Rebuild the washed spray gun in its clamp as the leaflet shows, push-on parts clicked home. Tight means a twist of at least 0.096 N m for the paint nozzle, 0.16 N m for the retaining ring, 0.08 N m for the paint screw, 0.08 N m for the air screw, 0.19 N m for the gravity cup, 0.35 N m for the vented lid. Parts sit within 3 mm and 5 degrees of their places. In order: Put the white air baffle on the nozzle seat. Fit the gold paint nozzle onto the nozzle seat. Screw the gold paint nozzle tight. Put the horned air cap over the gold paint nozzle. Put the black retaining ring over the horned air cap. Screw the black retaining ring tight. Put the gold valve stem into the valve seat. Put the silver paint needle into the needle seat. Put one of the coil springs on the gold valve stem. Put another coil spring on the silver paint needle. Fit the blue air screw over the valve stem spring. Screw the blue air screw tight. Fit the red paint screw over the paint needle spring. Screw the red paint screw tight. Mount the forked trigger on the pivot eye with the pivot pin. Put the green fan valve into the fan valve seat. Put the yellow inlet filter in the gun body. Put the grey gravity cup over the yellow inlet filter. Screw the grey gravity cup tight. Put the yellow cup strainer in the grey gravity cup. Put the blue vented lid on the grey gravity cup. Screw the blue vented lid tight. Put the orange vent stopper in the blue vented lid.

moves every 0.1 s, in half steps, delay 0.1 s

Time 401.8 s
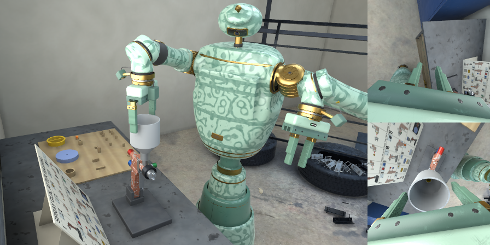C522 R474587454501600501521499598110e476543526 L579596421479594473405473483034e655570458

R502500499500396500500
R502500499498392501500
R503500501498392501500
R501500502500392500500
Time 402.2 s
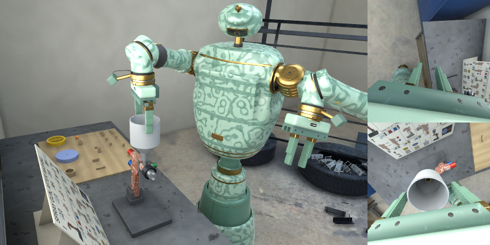C522 R474587454500600501444499583110e475546525 L579596421479594473405474483034e655570458

R500500500500390500500
R502500499500390500500
R503500501500392500500
R501500502500392500500
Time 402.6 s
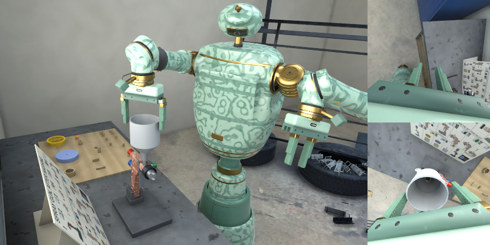C522 R474587454500600501401500514110e476549524 L579596421479594473405474483034e655570458

R501500502499392498500e499504503
R503500501499392498500
R503498501498392501500
R504500503498392501500
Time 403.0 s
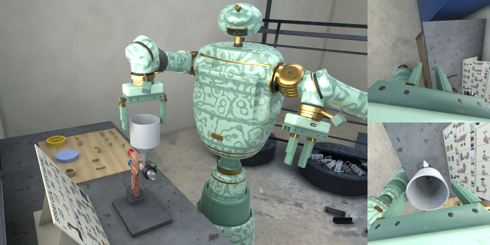C522 R475588454501600501423501437110e476550523 L579596421479594473405474483034e655570458

R502500504500390500500
R499500503500392500500
R501498502499392498500
R499500503499392498500
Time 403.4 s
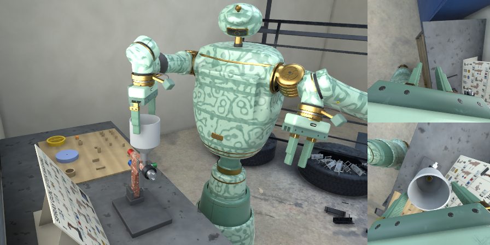C522 R475587454501600502495502400110e477553523 L579596421479594473405474483034e655570458

R499500503498390501500
R499500503498390501500
R499498503499392498500e499504503
R499498503499392498500e495494503
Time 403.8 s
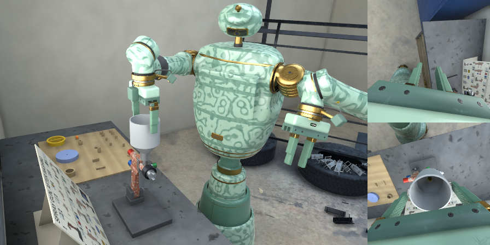C522 R475588454501600501571500430110e477555523 L579596421479594473405474483034e655570458

R499498503498394501500
R498498501497392499500e498504501
R498500501499390498500e498496501
R498500501500398500460
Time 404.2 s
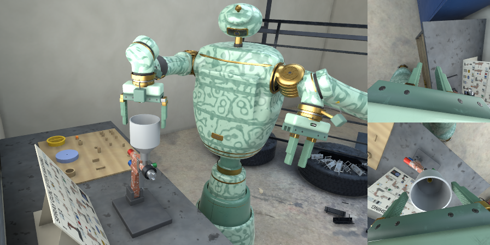C522 R474588455501600501600499505110e476555523 L579596421479594473405474483034e655570458

R500498500500440500460
R501498502500488500460
R498498501500540500490
R498498501500582500490
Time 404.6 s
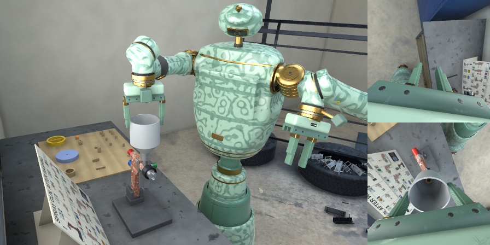C522 R475588455501600502598499519091e476555523 L579596421479594473405473483034e655570458

R498498501501600502490
R496498500501604502500
R496498500501604502500
R494498501501606502500
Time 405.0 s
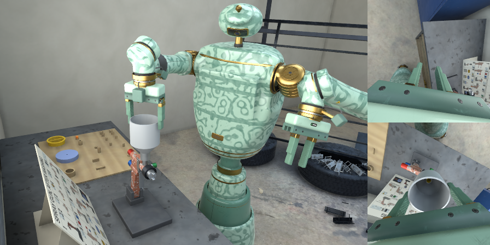C522 R476588454501600501585500447091e475553524 L579596421479594473405473483034e655570458

R494498501501604502500
R491498500503604501500
R491498500503604501500e506476499
R490498503504604503500
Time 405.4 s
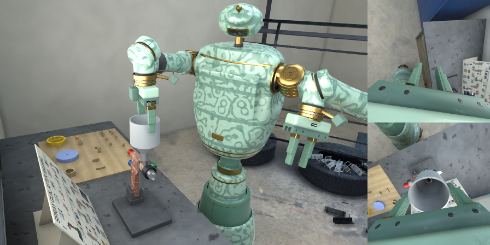C522 R476588454502600500523500403091e475550524 L580596421478594473405473483034e655569458

R490498503504604503500
R488496504504604503500
R489496506505604502500
R489496506505604502500
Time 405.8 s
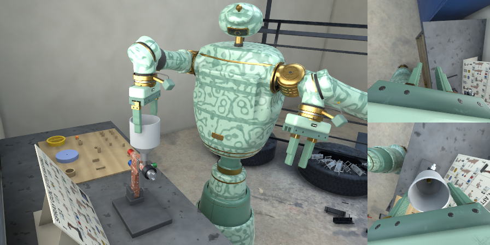C522 R476588453501600499448500415091e474547525 L579596421479594473405473483034e655569458

R490496507504604500500
R491496509506604499500
R491496509506604499500
R492496511505602497500
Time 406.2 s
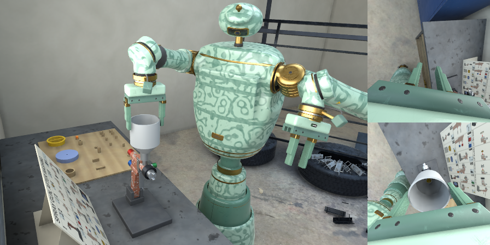C522 R475588453499600500403499476091e475545525 L579596421479594473405473483034e655569458

R492496511503604496500
R495496512503604496500
R495496512503604496500
R497496511503604496500e501504502
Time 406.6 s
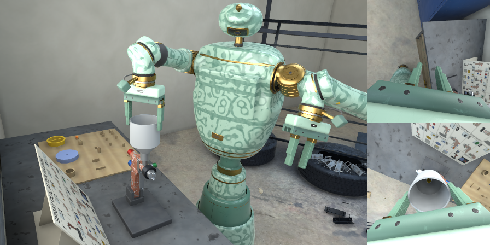C522 R474588453499600501414499550091e476543525 L579596421479594473405474483034e655569458

R497496511501604497500e496506500
R498496510501602497500e494504506
R498496510501604497500e496498505
R500496509499602498500
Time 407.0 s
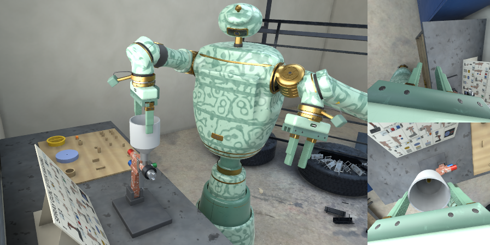C522 R474588453499600502474498596091e476544525 L579596421479594473405474483034e655569458

R502496508499602498500
R501496506499596498500
R501496506499560498500
R500496504499522498500
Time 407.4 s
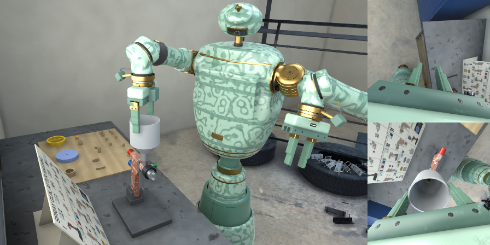C522 R474588454500600502536498593091e476542526 L579596421479594473405474483034e655569458

hold
hold
R501496502499502498519
R501496502499494498500
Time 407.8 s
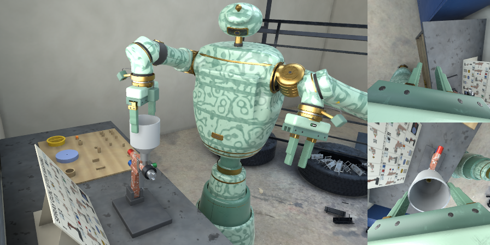C522 R474588454500600502537498593106e476542526 L579596421479594473405474483034e655569458

R501496502500454500500
R500500500500414500500
R502500499499396498500
R500500500497392499500
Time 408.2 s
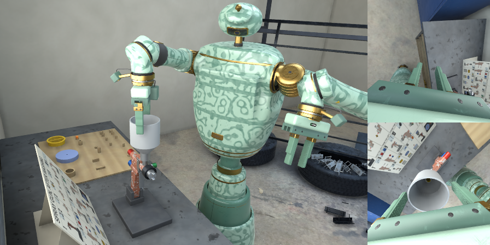C522 R474588454501600502484499599110e476544525 L579596421479594473405474483034e655569458

R498500501498392501500
R501500502500390500500
R503500501500392500500
R502500499500392500500
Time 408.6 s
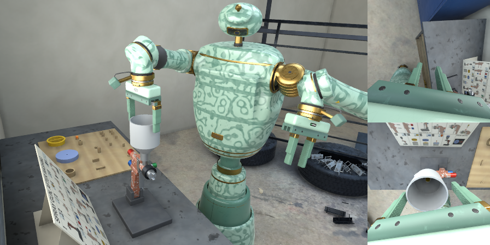C522 R474588454501600501416500555110e475547524 L579596421479594473405474483034e655569458

R503500501500390500500
R503500501498390501500
R501500502497392499500
R501498502500392500500
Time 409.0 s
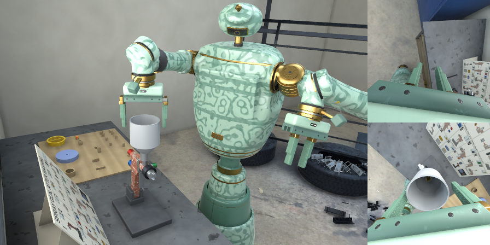C522 R475588454501600501403501474110e476550524 L579596421479594473405473483034e655569458

R501500502500392500500e504504495
R503500501500392500500
R501498502500390500500
R502500504499392498500
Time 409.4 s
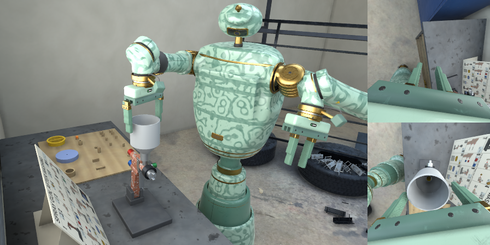C522 R475588454500600502454502411110e477551523 L579596421479594473405474483034e655570458

R502500504497392499500
R499500503498392501500
R499498503500392500500
R501500502499392498500
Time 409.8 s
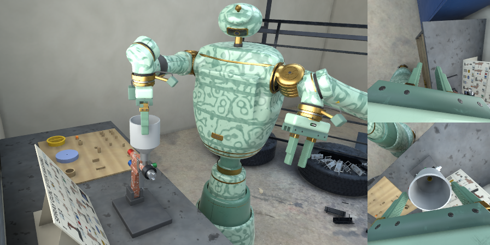C522 R475588454501600502534501406110e477554523 L579596421479594473405474483034e655570458

R499500503497390499500e494504501
R499500503498392501500
R499498503500392500500e501500502
R500500500499392498500e496494502
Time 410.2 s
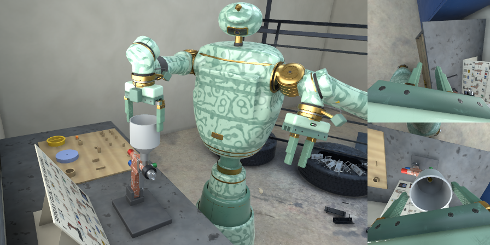C522 R475588455500600501593500463110e477555523 L579596421479594473405474483034e655569458

R497498499499392498500
R496498502497398499460e496500500
R499500503500438500460
R499498503500486500460
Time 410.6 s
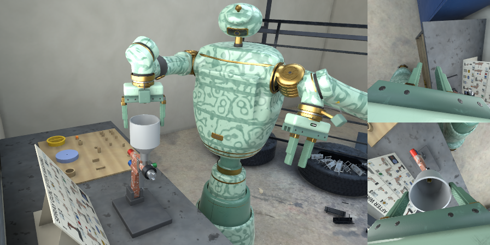C522 R475588455501600501595499530091e476555523 L579596421479594473405473483034e655569458

R498498501500540500490
R498498501501582502490
R498498501501600502490
R496498502501604502500
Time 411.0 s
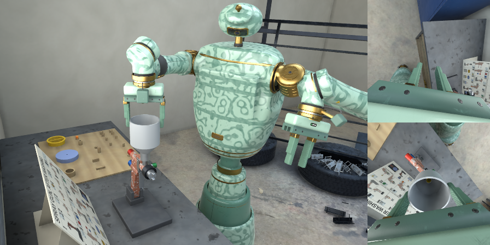C522 R475588455501600501598499482091e475554523 L579596421479594473405473483034e655569458

R496498500501604502500
R496498500501604502500
R494498501503606501500
R494498501503606501500
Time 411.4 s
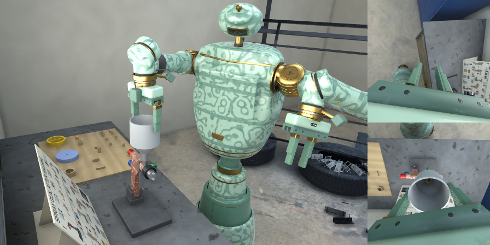C522 R476588454501600501557500418091e475551524 L579596421479594473405473483034e655569458

R492496502504604503500
R492496502504604503500
R490496503504604503500
R491496505504604503500e504478500
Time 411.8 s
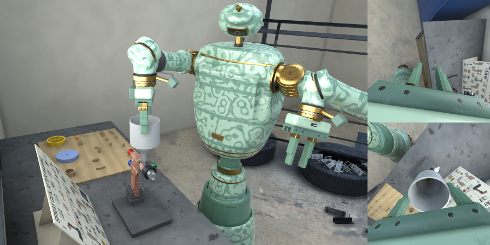C522 R476588453501600500483500401091e474549525 L579596421479594473405473483034e655569458

R489496506505604502500e509474500
R490496507504604500500
R490496507504604500500
R491496509506604499500
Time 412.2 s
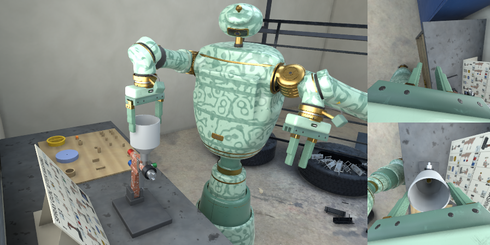C522 R476588453500600499419500441091e474545525 L579596421479594473405473483034e655570458

R491496509506604499500
R494496510505604497500
R494496510503604496500
R494496510503604496500e500504500
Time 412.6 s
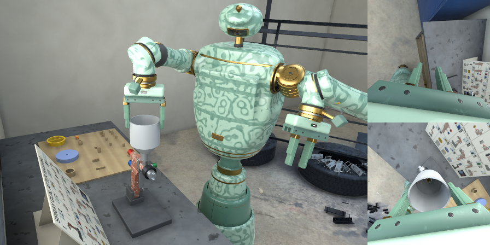C522 R475589453499600500401499514091e476543525 L579596421479594473405474483034e655570458

R497496511503604496500
R497496511503604496500
R498496510501604497500e496500505
R498496510501602497500e495504503
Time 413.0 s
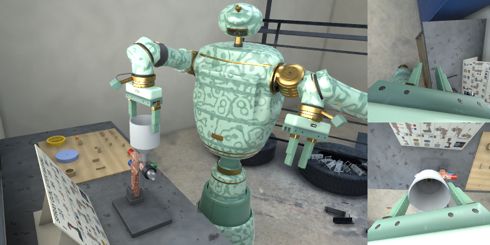C522 R474589453499600501440498580091e476544525 L579596421479594473405474483034e655570458

R500496509501604497500e496500505
R500496509499606498500
R499496507500612500500
R498496505500610500500
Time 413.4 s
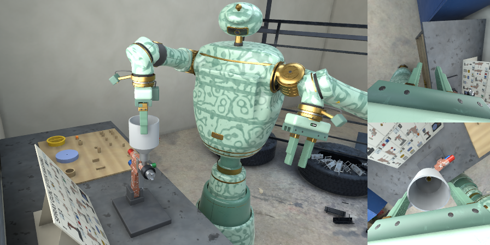C522 R475589454500600501508499600091e475543526 L579596421479594473405473483034e655569459

R498496505502572499500
R498496508502532499500
hold
hold
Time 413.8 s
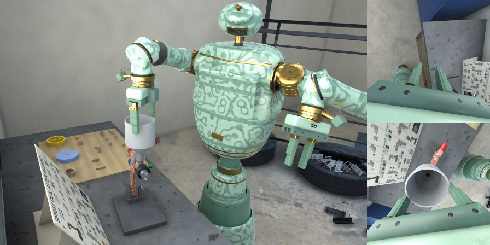C522 R474589453500600501535499594090e476542526 L579597420479594473405474483034e655569458

R501498511500508500520
hold
hold
R499498503500506500500
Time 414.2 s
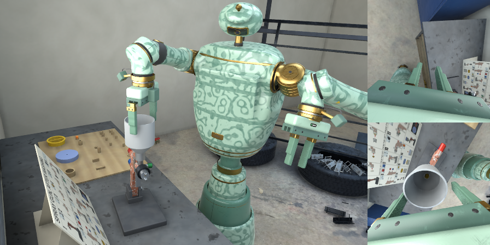C522 R474588455500600501537499593110e475542526 L579596421479594473405473483034e655569458

hold
hold
hold
hold
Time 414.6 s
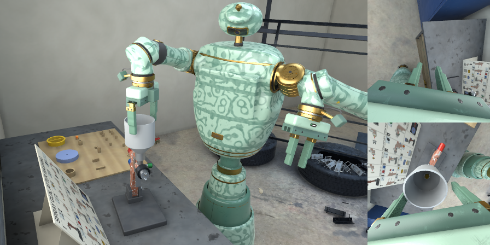C522 R474589454500600501539499592110e475542526 L579596421479594473405474483034e655569458

hold
hold
R501490502500484500500
R501478502500470500500
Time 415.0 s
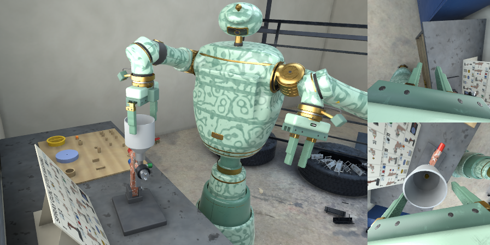C522 R474588454500600501534499594110e475542526 L579596421479594473405474483034e655569458

R501462502500464500500
R500450504500464500460
R487440518500468500460e499480507
R470440537500472500460e466480525
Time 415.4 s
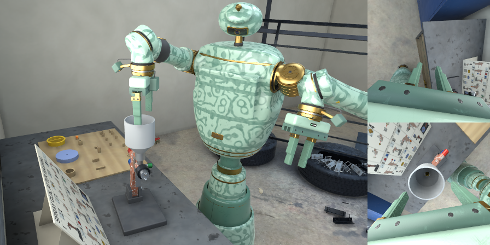C522 R473577456500600501509499600077e477538526 L579596421479594473405473483034e655569458

R449466557500474500473
R434498571500474500500
R430526578500474500500
R432538577500476500500
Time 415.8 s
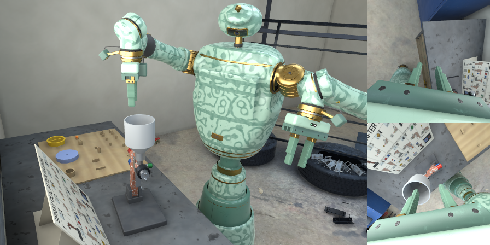C522 R460576470500600500488500599050e458538540 L579596421479594473405473483034e655570458

R436546575502476499500
R436550572502474499500
R436554572502474499500
R436556572502474499500e451556569
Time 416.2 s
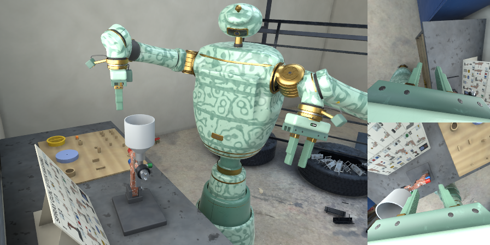C522 R446586485500600500469500595050e443547556 L579596421478594473405473483034e655570458

R440558570502474499500
R439558569500476500500
R441558568500476500500
R441558568501474502500
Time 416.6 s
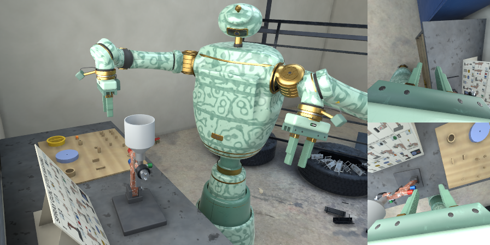C522 R433599500501600500451500587050e435559572 L579596421479594473405473483034e655570458

R441560568501474502500
R442560565500476500500
R442560565500474500500
R442560565501474502500e499544553
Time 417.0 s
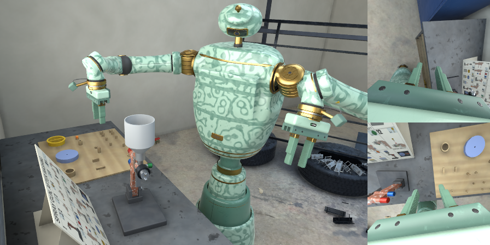C522 R420612515501600500435500576050e432569586 L579596421479594473405473483034e655570458

R443562567501474502500
R443562567501474502500
R442562565501474502500
R443562564500474500500
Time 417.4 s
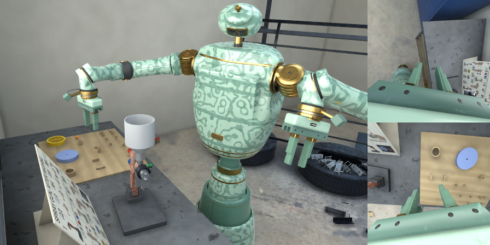C522 R407626529500600501421500561050e433577597 L579596421479594473405473483034e655570458

R443562564500474500500
R443562564499474503500
R443562564499474503500
R443564564501474502500
